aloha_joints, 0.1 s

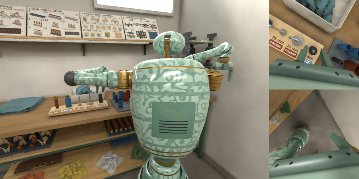R joints 111 -20 63 124 10 140 15, 319 -419 267, 0 0 -100, 0 -100 0, 110. L joints 89 93 -74 120 -142 102 38, 436 510 137, 30 29 -91, 68 -73 -1, 43. Torso joints 248. Base. Camera -638 124 445, 96 7 -26, 7 -100 -1
[1.560, 1.629, -1.292, 2.096, -2.487, 1.785, 0.670, 0.39, 1.940, -0.351, 1.095, 2.169, 0.176, 2.450, 0.263, 1.00, 0.248, 0.000, 0.000, 0.000]

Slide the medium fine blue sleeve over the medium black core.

[1.591, 1.590, -1.219, 2.111, -2.483, 1.968, 0.596, 0.43, 1.939, -0.351, 1.096, 2.168, 0.177, 2.451, 0.264, 1.00, 0.248, 0.000, 0.000, 0.000]
